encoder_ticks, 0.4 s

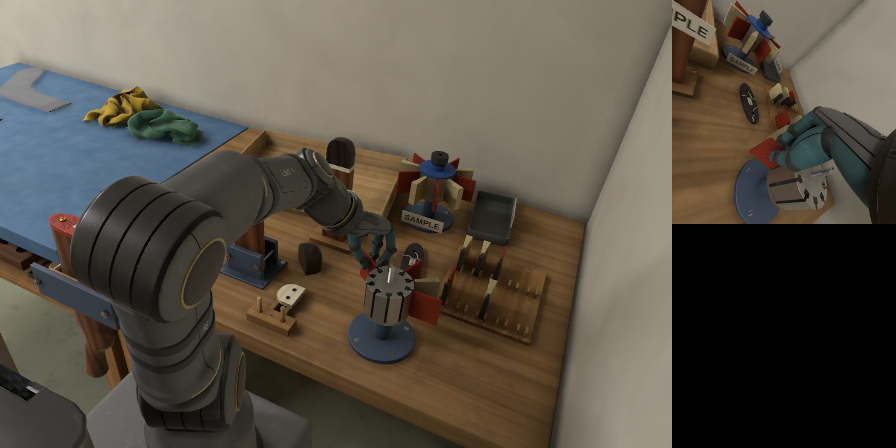R joints -26 -24 -24 138 -56 45 76, 387 -82 114, 5 -6 -100, 75 -66 8, 1, tips 13 31 104, 18 45 106, 3 46 105. Torso joints 442. Base. Camera -220 -282 636, 75 32 -58, 44 -90 6
1757,1775,1776,3613,1409,2565,2917,1,13,31,104,18,45,106,3,46,105,442,0,0,2048

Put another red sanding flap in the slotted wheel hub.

1759,1797,1761,3528,1453,2622,2876,6,13,28,104,17,49,106,3,50,105,442,0,0,2048
